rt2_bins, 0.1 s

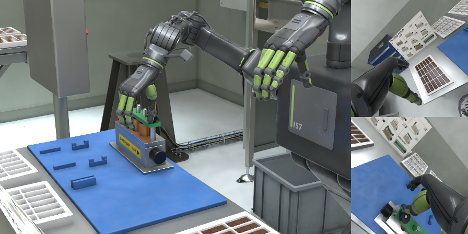R 461 -231 162, -1 -1 -100, 97 23 -1, 49, tips 17 15 124, 23 78 125, 7 79 125, -10 40 66, -22 39 60. L 372 210 343, 0 0 -100, -100 0 0, 96, tips 15 12 123, 21 -106 124, 4 -106 125, -13 -107 122, -28 -104 102. Base. Camera 1031 990 625, -46 -83 -32, -87 49 -1

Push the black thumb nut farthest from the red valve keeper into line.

0 129 127 128 128 128 128 119 128 128 128 128 128 128 128 128 128 128 128 128 128 128 128 128 128 128 128 128 128 0 128 128 128 128 128 128 128 128 128 128 128 128 128 128 128 128 128 128
